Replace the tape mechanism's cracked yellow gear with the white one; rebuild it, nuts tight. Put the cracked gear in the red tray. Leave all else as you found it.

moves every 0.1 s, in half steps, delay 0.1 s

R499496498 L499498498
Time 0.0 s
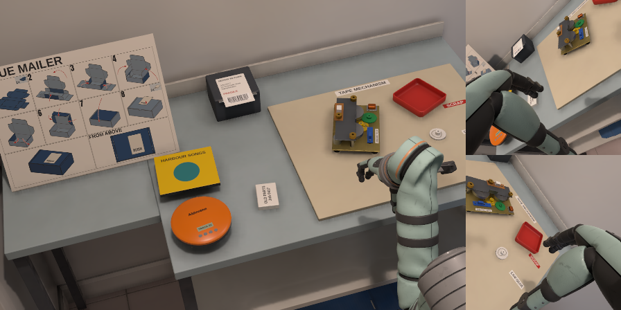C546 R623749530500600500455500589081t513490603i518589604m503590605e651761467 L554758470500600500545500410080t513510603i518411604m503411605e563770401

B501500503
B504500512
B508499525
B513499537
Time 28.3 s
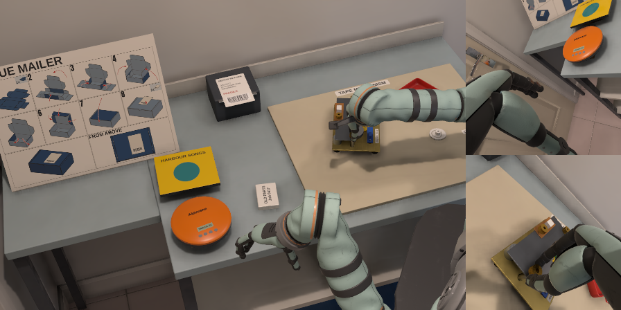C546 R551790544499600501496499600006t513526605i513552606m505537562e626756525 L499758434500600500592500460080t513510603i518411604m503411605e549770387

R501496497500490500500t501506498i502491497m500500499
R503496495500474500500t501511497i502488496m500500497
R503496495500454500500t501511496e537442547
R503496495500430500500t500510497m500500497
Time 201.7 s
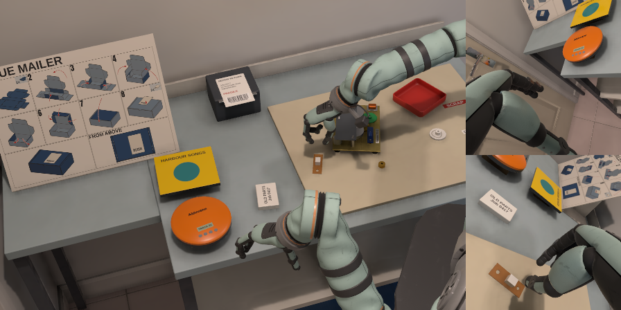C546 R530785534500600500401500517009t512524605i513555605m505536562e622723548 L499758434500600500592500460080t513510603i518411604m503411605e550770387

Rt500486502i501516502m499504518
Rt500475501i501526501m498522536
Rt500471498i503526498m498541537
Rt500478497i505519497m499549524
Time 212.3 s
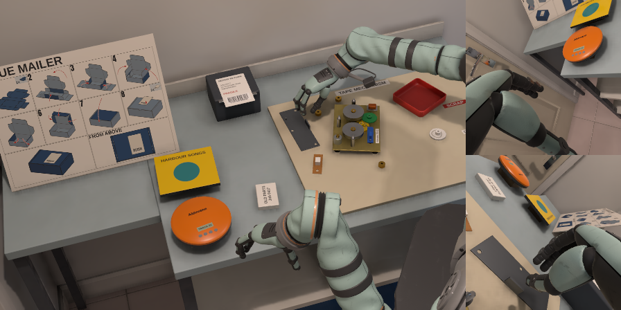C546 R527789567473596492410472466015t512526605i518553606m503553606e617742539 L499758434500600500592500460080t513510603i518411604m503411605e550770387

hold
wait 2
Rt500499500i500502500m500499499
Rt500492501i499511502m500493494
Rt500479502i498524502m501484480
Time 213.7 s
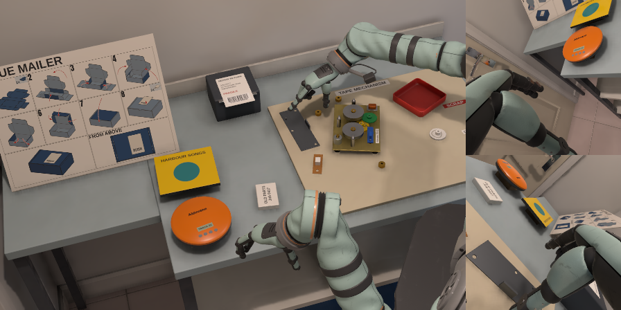C546 R527786567473596492410472466060t513490603i513589604m505536563e618741540 L499758434500600500592500460080t513510603i518411604m503411605e550770387

R510486492501520497500t500508501i500488501
R517488488501528496500t500505500
R521490487502532493500t500505500
R522494484500534494500t500506500i500497500m500500499
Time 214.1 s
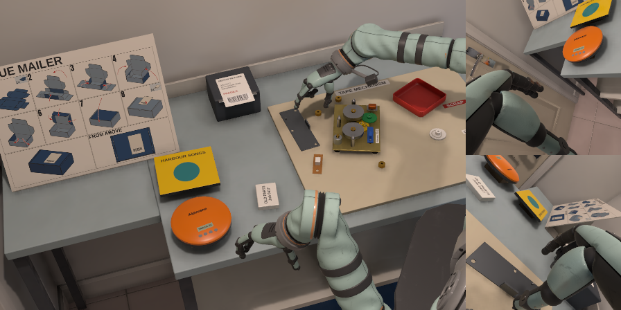C546 R529784566475597496406474479044t513499605i513576606m505536563e625739541 L499758434500600500592500460080t513510603i518411604m503411605e550770387

R522494484501536496500t500518500i500484500m500500498
R521496482500536494500t500504500i500496500m500500499
R521496482498536494500t500497500i500504500m500500501e527498493
R522496484498536494500m500500501e524516484
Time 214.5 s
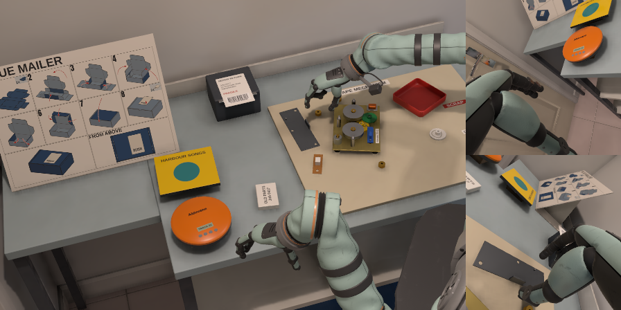C546 R534784563479598503402479505027t513511605i513566606m505536561e634733542 L499758434500600500592500460080t513510603i518411604m503411605e550770387

R523494486498536494500
R523496486498538494500
R521496487498538494500
R521496487498538494500
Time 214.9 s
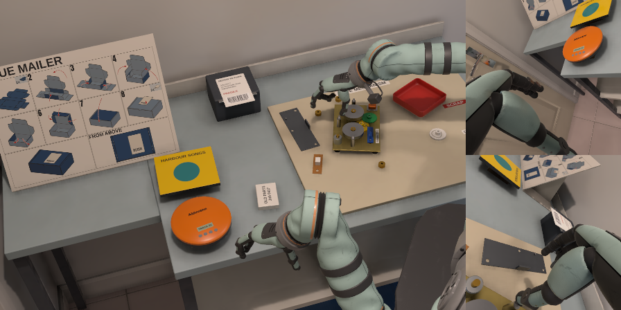C546 R539784560485599506407484532039t513504605i513575606m505536562e639738538 L499758434500600500592500460080t513510603i518411604m503411605e549770387

R523498486496538495500
R521498487496536495500
R521498487496536493500
R523498486496536493500
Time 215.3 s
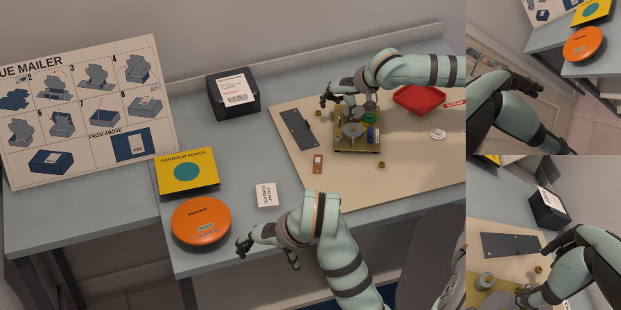C546 R543784558491599507419488558040t513503605i513575606m505536562e640745532 L499758434500600500592500460080t513510603i518411604m503411605e549770387

R523500486496536495500
R521502487494536496500
R521502487494538496500
R521502487495536497500
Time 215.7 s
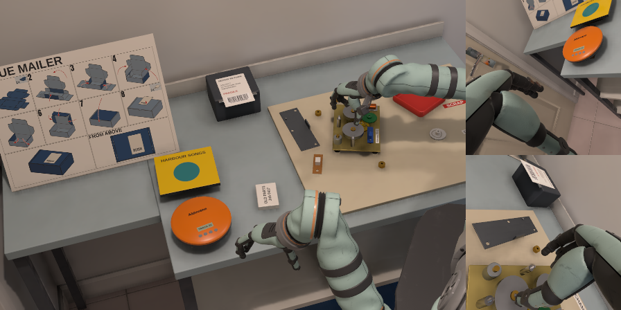C546 R548784555496600505438494578040t513503605i513575606m505536562e638751527 L499758434500600500592500460080t513510603i518411604m503411605e549770387

R519506487495534497500
R516508490497530497500
R508508493497524497500
R503506497497516499500
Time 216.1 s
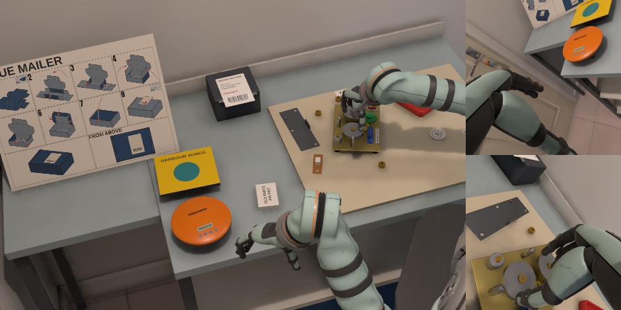C546 R552786553499600502460498592040t513503605i513575606m505536562e635758521 L499758434500600500592500460080t513510603i518411604m503411605e549770387

hold
R501498497500502500500
hold
hold
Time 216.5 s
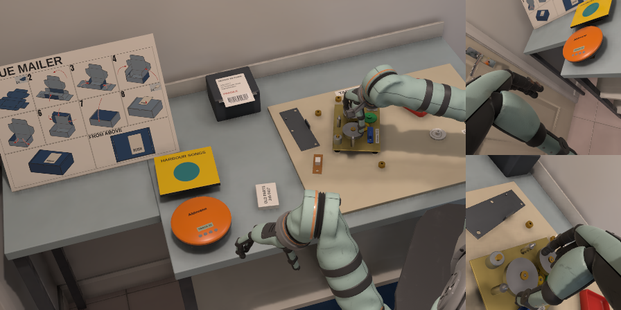C546 R553788553500600500467500594040t513503605i513575606m505536562e633760519 L499758434500600500592500460080t513510603i518411604m503411605e549770387

R501508496
R501520496499500498500
R501522496
R501520496
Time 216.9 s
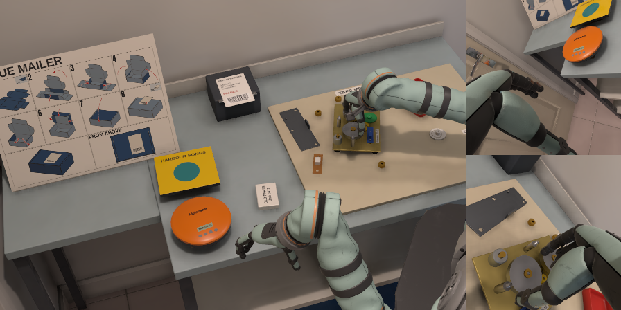C546 R553790553500600500467500594040t513503605i513575606m505536562e633760519 L499758434500600500592500460080t513510603i518411604m503411605e549770387

R501516497
R501510497
hold
R501498497
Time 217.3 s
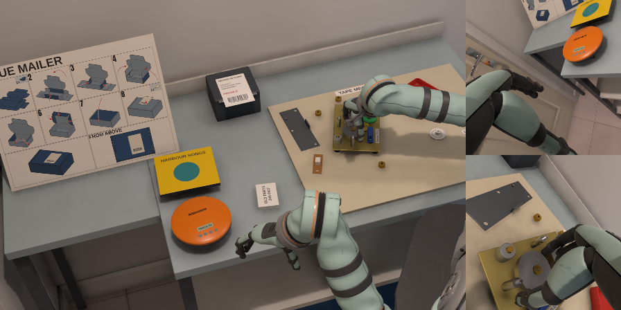C546 R553794552500600500467500594040t513503605i513575606m505536562e633760518 L499758434500600500592500460080t513510603i518411604m503411605e549770387

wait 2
Rt500504500i500497500
R502496499
Rt500504500
Rt500504500i500497500
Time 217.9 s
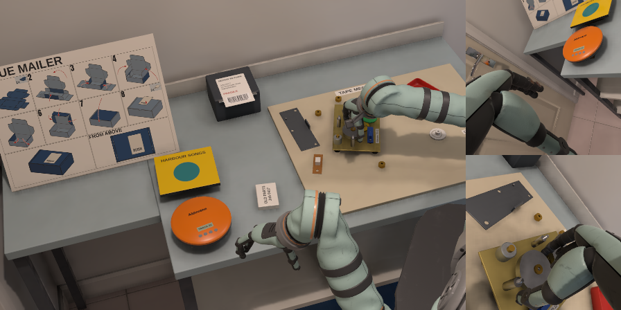C546 R553795553501600500467500594036t513506605i513573606m505536562e634760518 L499758434500600500592500460080t513510603i518411604m503411605e549770387

hold
Rt500503500i500497500
Rt500498500i500501500
Rt500503500i500498500
Rt500507500i500493500m500500498
Rt500511499i500489499m500500497
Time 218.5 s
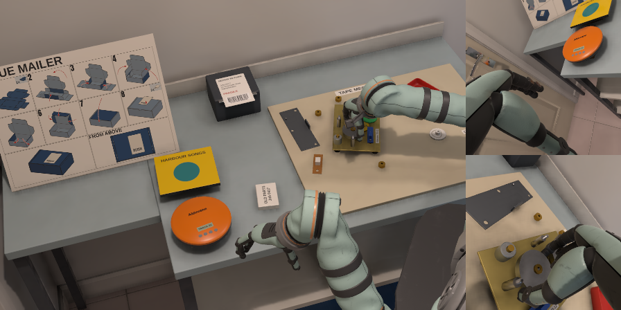C546 R553795553501600500467500594033t513508605i513571606m505536562e634760518 L499758434500600500592500460080t513510603i518411604m503411605e549770387

hold
Rt501511499i501489499m500500497
R499494498t501512499m500500497
R499490498i501489499
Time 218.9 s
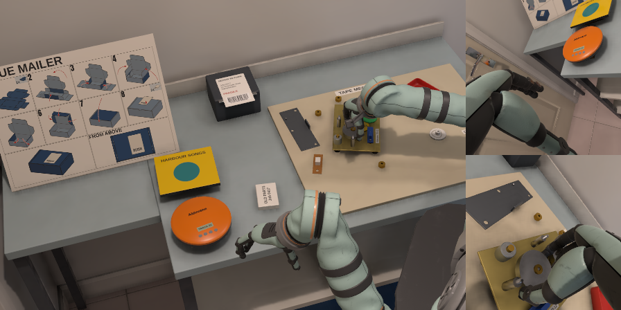C546 R553795553501600500467500594030t513510605i512569606m505536559e634760518 L499758434500600500592500460080t513510603i518411604m503411605e549770387

R501488497m500500497
R501486497
R501482497
R501478497m500500498
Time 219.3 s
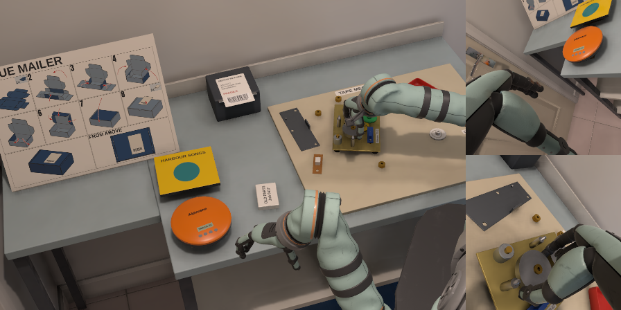C546 R553793553501600500467500594030t513510605i513569606m505536556e633760518 L499758434500600500592500460080t513510603i518411604m503411605e549770387

R501482497
R501488497
Rm500501499
hold
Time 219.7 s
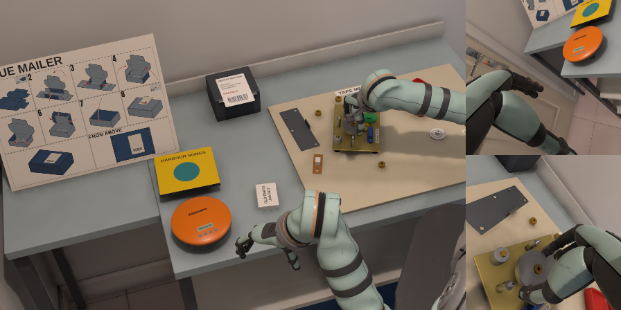C546 R553790553500600500467500594030t513510605i513569606m505536554e633760518 L499758434500600500592500460080t513510603i518411604m503411605e549770387

hold
R510488499e509494508
R522480503
R546480510
